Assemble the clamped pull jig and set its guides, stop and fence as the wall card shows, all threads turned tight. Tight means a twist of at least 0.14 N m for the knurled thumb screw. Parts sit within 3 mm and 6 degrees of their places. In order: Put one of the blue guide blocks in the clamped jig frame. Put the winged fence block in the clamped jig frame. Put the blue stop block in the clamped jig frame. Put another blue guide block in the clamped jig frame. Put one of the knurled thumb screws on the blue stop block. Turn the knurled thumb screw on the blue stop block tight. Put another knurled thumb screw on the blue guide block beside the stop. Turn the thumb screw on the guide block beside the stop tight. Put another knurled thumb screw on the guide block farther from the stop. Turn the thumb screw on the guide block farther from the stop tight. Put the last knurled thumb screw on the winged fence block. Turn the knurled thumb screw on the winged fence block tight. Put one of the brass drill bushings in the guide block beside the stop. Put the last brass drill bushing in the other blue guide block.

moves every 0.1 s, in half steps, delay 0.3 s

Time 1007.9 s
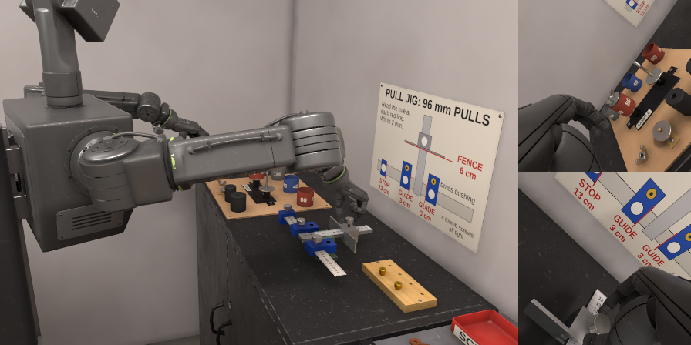C519 R559617505500600498595501530015t514520605i513557605m506538558r492534553l483534547e522548427 L451600598519594528406526477053t512494604i520428605m505428606r492466556l482467550e348558566

Rt502509499i499491498
Rt508511499i494490498
Rt509510499i494490498
Rt509506500i495494498
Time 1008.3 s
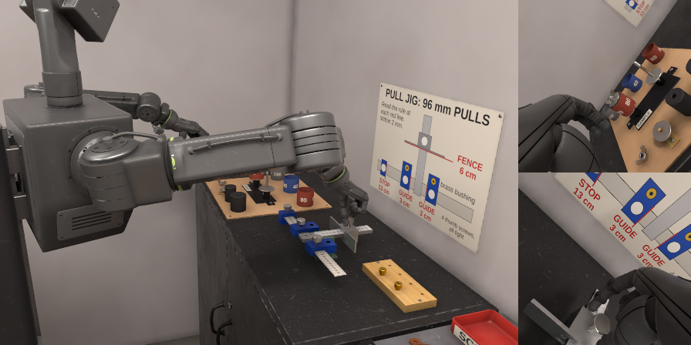C519 R559617505500600498595501530007t499525605i527552605m506538558r492534553l483534547e522548427 L452600598519594528406526477053t512494604i520428605m505428606r492466556l482467550e348558566

Rt509505499
Rt510505499i495494497
Rt510506498i495494497
Rt510507498i494494497
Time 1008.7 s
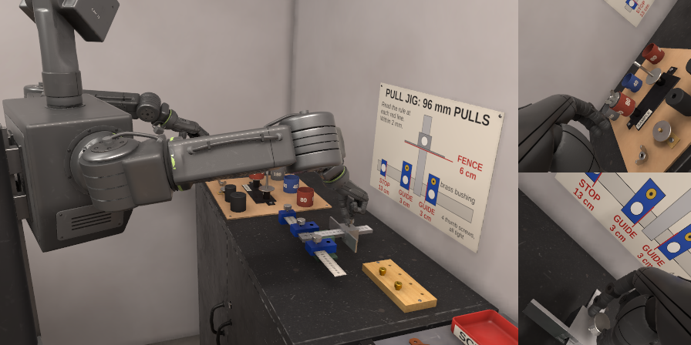C519 R559617505500600499595501530001t501529605i524548605m506538558r492534553l483534547e522548427 L451600598519594528406526477053t512494604i520428605m505428606r492466556l482467550e348558566

Rt510508497i495493497
Rt510509497i496492497
Rt508510497i497491497
Rt507511497
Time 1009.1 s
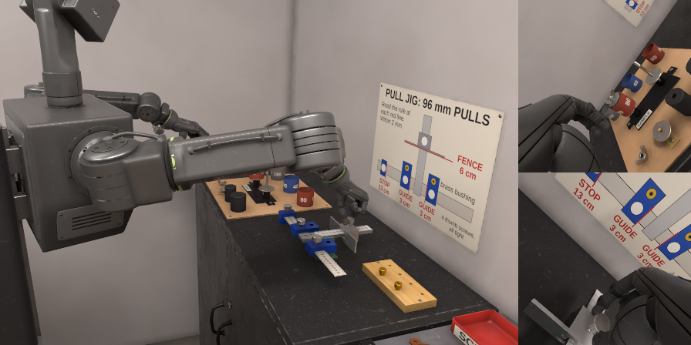C519 R559617505500600499595501530006t506525605i519551605m506538558r492534553l483534547e522548427 L452600598519594528406526477053t512494604i520428605m505428606r492466556l482467550e348558566

Rt502498500i498503500
Rt501495500i499505500
Rt499496500i501505500
Rt494498500i506502500
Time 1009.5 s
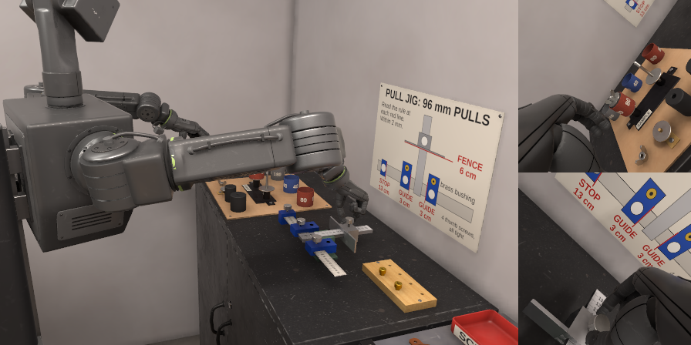C519 R559617505500600499595501530009t513524605i514553605m506538558r492534553l483534547e522548427 L452600598519594528406526477053t512494604i520428605m505428606r492466556l482467550e348558566

Rt488502500i511498500
Rt486506500i512494500
Rt490508500i508493500
Rt498509499i501492499
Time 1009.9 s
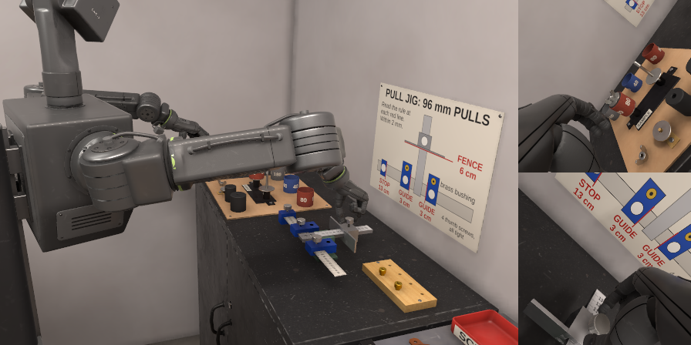C519 R559617505500600498595501530015t512520605i515558605m506538558r492534553l483534547e522548427 L452600598519594528406526477053t512494604i520428605m505428606r492466556l482467550e348558566

Rt506510499i496490498
Rt509510499i494489497
Rt509506500i495493498
Rt509505500
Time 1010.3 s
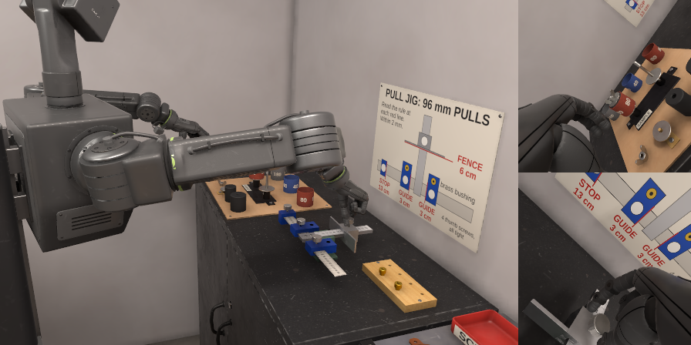C519 R559617505500600498595501530004t499527605i526550605m506538558r492534553l483534547e522548427 L452600598519594528406526477053t512494604i520428605m505428606r492466556l482467550e348558566

Rt510505499i495494497
Rt510506498i495494497
Rt510507498i494493497
Rt510508498i494493497
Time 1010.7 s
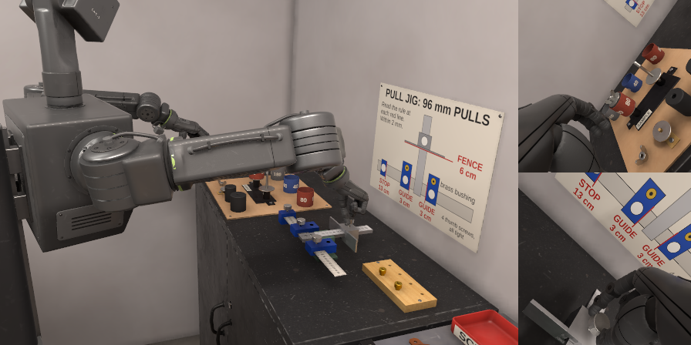C519 R559617505500600499595501530002t502529605i524548605m506538558r492534553l483534547e522548427 L452600598519594528406526477053t512494604i520428605m505428606r492466556l482467550e348558566

Rt511509497i495492497
Ri496491497
Rt508511497
Rt503499500i498501500
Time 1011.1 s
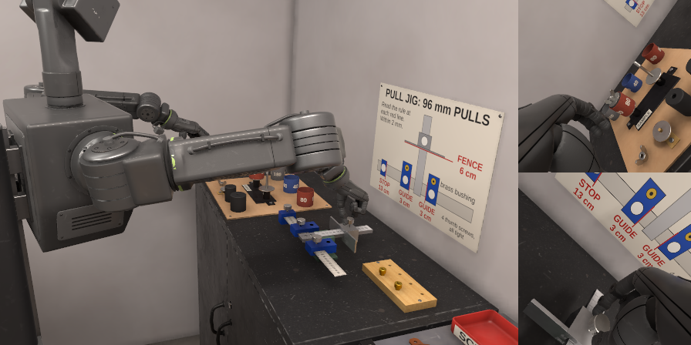C519 R559617505500600499595501530007t506525605i518551606m506538558r492534553l483534547e522548427 L452600598519594528406526477053t512494604i520428605m505428606r492466556l482467550e348558566

Rt502496500i499504500
Rt500495499i499505499
Rt496497499i504503499
Rt490500500i509500500
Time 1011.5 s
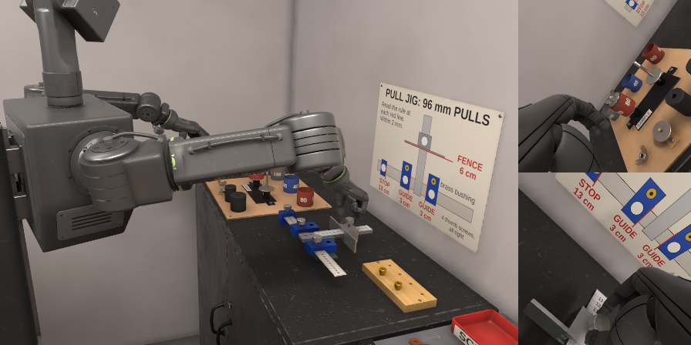C519 R559617505500600499595501530009t514524605i513553606m506538558r492534553l483534547e522548427 L452600598519594528406526477053t512494604i520428605m505428606r492466556l482467550e348558566

Rt486505500i513495500
Rt488507500i511493500
Rt495508500i505492500
Rt503510500i498491499
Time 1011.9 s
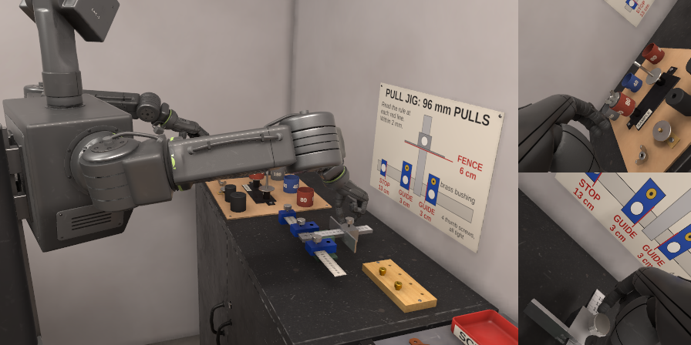C519 R559617505500600499595501530015t510520604i517558605m506538558r492534553l483534547e522548427 L452600598519594528406526477053t512494604i520428605m505428606r492466556l482467550e348558566

Rt508511499i493489497
Rt510507500
R500500498i495494498
Rt509505499
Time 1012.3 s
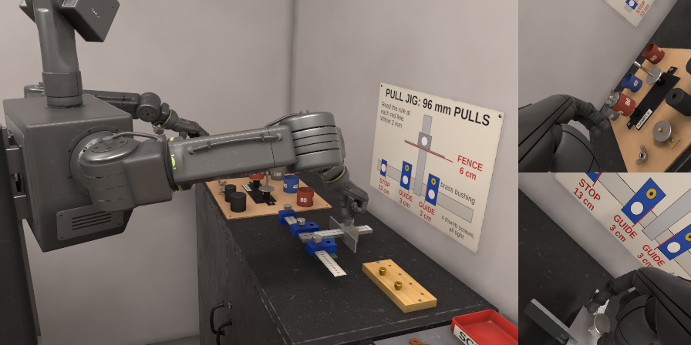C519 R559617505500600498595501530003t500528605i526548605m506538558r492534553l483534547e522548427 L452600598519594528406526477053t512494604i520428605m505428606r492466556l482467550e348558566

Rt509506498i495494497
Rt510507498i495494497
Rt510507498i494493497
Rt511508498i495493497
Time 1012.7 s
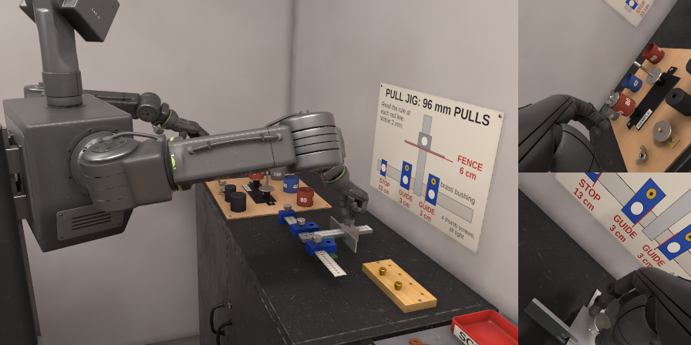C519 R559617505500600499595501530002t503528605i523548606m506538558r492534553l483534547e522548427 L452600598519594528406526477053t512494604i520428605m505428606r492466556l482467550e348558566

Rt510509497i496492497
Ri497490497
Rt504499500i497500500
Rt502496500i498503500
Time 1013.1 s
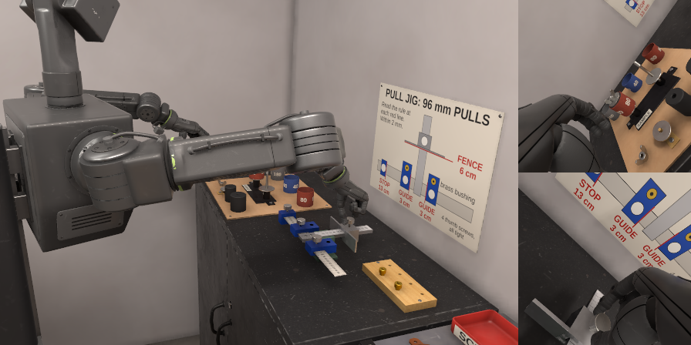C519 R559617505500600499595501530007t508525605i517552606m506538558r492534553l483534547e522548427 L452600598519594528406526477053t512494604i520428605m505428606r492466556l482467550e348558566

Rt501495499i499504499
Rt498496499i501503499
Rt492498500i507501500
Rt487503500i512497500
